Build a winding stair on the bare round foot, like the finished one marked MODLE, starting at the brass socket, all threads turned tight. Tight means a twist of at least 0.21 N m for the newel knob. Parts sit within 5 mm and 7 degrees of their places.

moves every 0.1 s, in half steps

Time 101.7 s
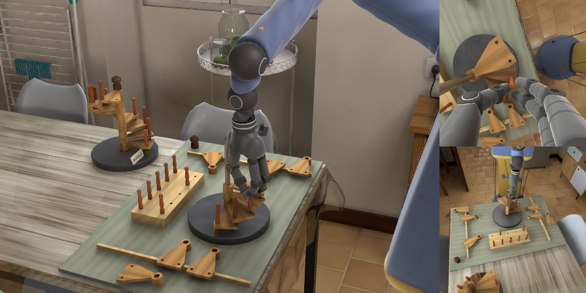C527 R514704581504600501570498428004t500485677i515514678m485509677e576575653

R501484497500494500500t500496500i500504500m500505500
R502470496t500492500i500508500m500511501
R503458498t500485500i500515500m500519501
R508456497t500482500i500519500m500522501
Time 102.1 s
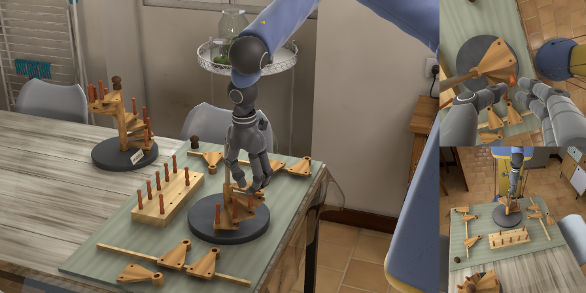C527 R514699581504600501572498430023t500475677i515522678m485520678e578571653

R522470504
R537488518500498500500e541490525
R542504551498494501500e563502542
R534514581497490502500e578514553
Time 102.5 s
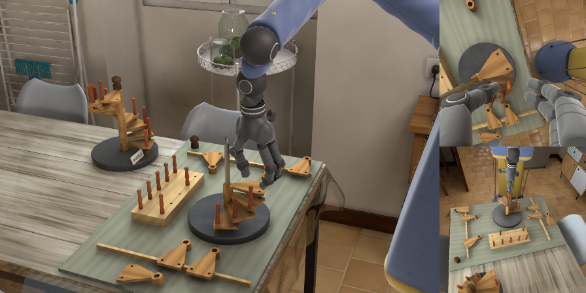C527 R520696586503600501573498432051t500462677i515536678m485536678e586569658

R516522608494484502500m500501500
R497526623494480502500
R482528629492476503500
R471526627493474505500e559530537
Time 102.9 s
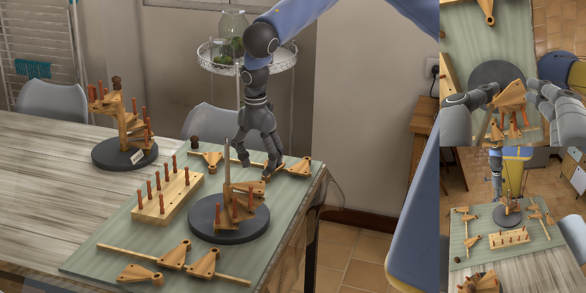C527 R521701611502600496582496443052t500462677i515536678m485536678e603575669

R461526626493474505500e544526528
R457528624493476505500e525526519
R450528622492476506500e508528512
R446530622493474505500
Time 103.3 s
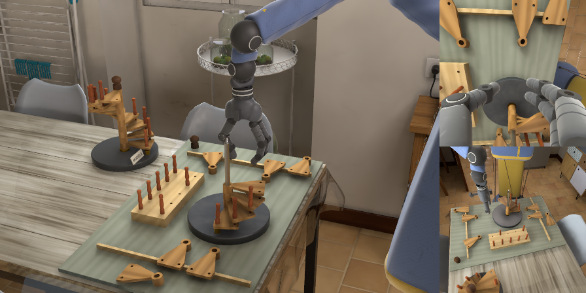C527 R514707634501600490590495457052t500462677i515536678m485536678e609580673

R441530618493474505500
R437534613492476503500
R434538609492478503500e436534481
R431542601495478503500e423548476
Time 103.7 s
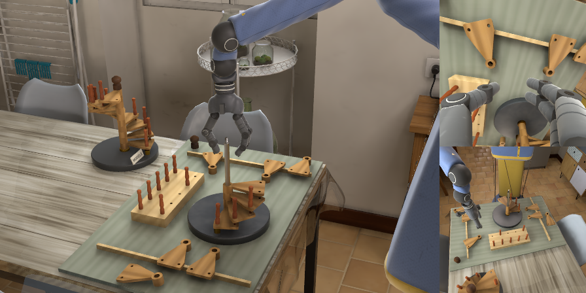C527 R500716663502598482597494476052t500462677i515536678m485536678e600586671

R439544581498484504500e430564480
R452546557499492503500e439566481
R469538533
R482528512
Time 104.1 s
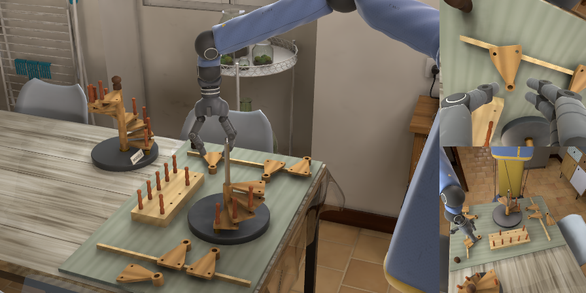C527 R491726677502598480599494484052t500462677i515536678m485536678e588597667

R493518500503500501500
R498510497
hold
hold
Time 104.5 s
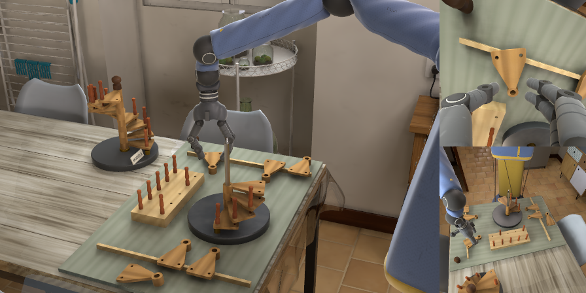C527 R490729677502598480599494484052t500462677i515536678m485536678e587599667

hold
hold
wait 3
R501508497
R502518496499498498500
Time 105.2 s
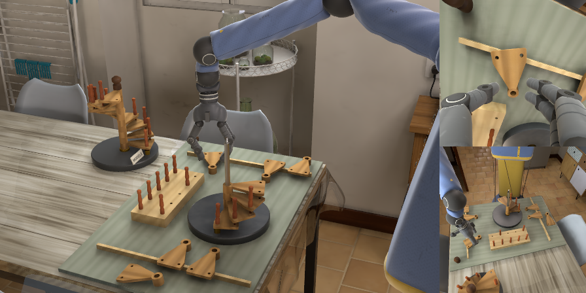C527 R490730677502598481599494484052t500462677i515536678m485536678e587599667

R502524496
R501522497500500500500
R502514499
R502508499
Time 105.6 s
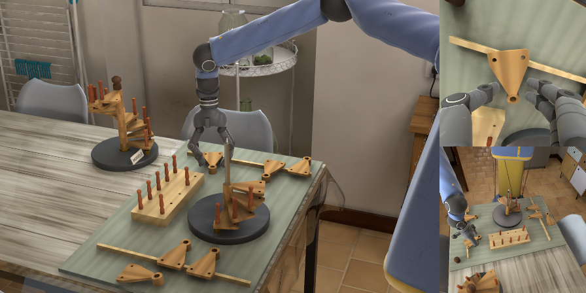C527 R490735677503598480599494485052t500462677i515536678m485536678e585603667

hold
hold
hold
Rt500509500i500492500m500492500
Rt500512500i500488500m500488500
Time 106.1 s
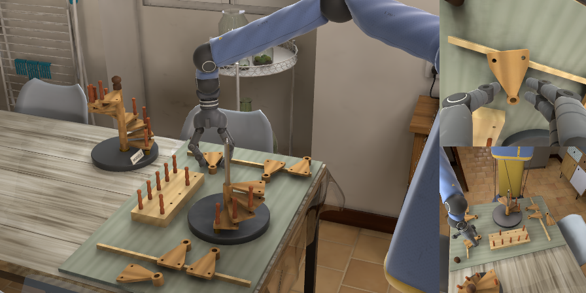C527 R490735677503598480599494485044t500466677i515533678m485533678e585603667

Rt500512500i500488500m500488500
Rt500512500i500488500m500488500
Rt500500499i500501500m500488500
Rt500503499i500498499m500500499
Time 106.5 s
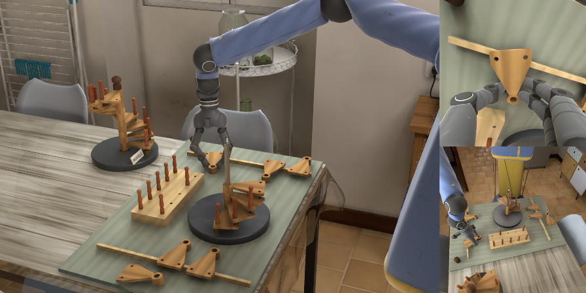C527 R490735677503598480599494485028t500474678i515526679m485522679e585603667

Rt500506497i500495497m500500498
Ri500494498m500504499
R501490497t500507498i500493498m500499499
R501476497
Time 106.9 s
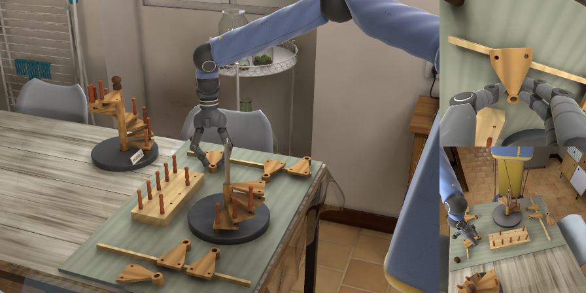C527 R490734677503598480599494485027t500475676i515526678m485523677e585603667

R500452490500502500500t500505499
R502428474500506500500m500497500
R503408452500518500500
R505400429502534499500
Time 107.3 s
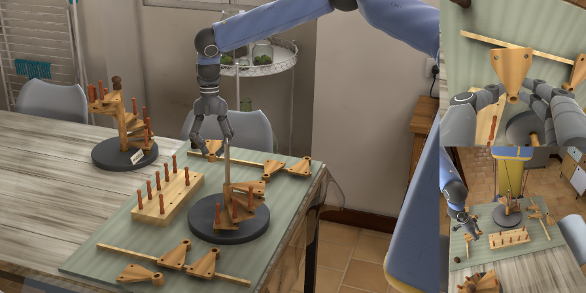C527 R490719671501598480597495475027t500475676i515526678m485523678e590595668

R503400413502546499500
R504402403500552500500t500507498i500493498m500497499e545470515
R504406400497556499500i500492498e540470512
R506408399499556498500t500508498m500496499e530478508
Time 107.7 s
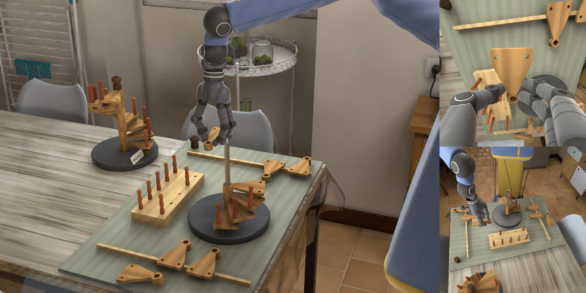C527 R490699651493598483581495441026t500475676i515526678m485522678e601587672

R504408396499556498500e522480504
R502408394499556498500e514476500
R504408396499554498500e503472493
R504408396499552498500e495470489
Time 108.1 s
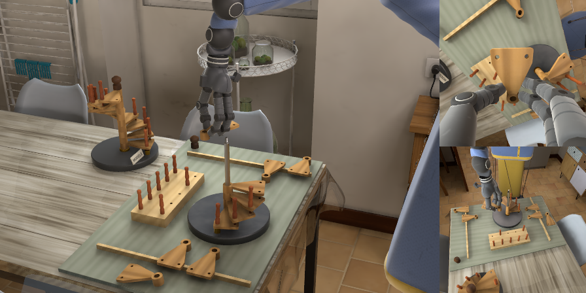C527 R491681630487598487551496414026t500476677i515526678m485522678e605581672

R504416403499544498500e489454481
R502428418499530498500e489436474
R501444438499518498500e491446477
R501462458e493472486
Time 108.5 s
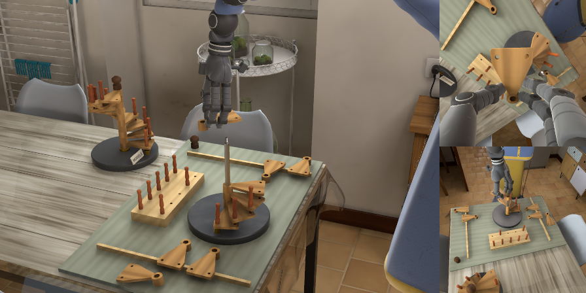C527 R491667615485598490532496406026t500476677i515526678m485522678e603569667

R502478474497502499500
R500486486t500505498i500493498m500499499
R502490492
R500494493
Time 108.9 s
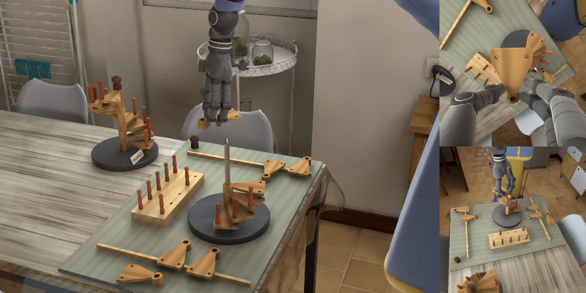C527 R491665613485598489532495405026t500476676i515526678m485523677e603568666

R499496496m500498500
hold
hold
hold
hold
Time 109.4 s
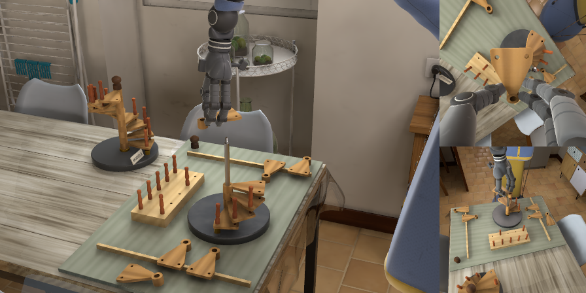C527 R491665613485598489532494406026t500476676i515526678m485523678e602568666

hold
hold
R510498490
R525498483
R547498473
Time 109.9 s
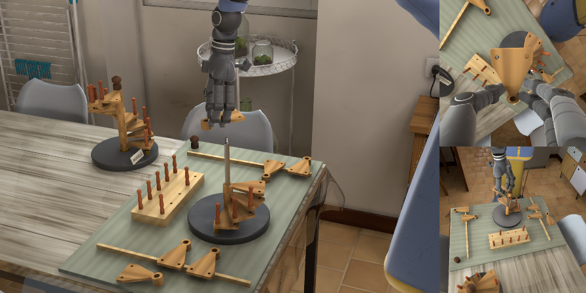C527 R493665612485598489532494406026t500476676i515526678m485523678e604568666

R561498465498500501500
R561500465e540508519
R550506470497500499500e533508516
R531516478t500506498i500492498m500497499e516516513
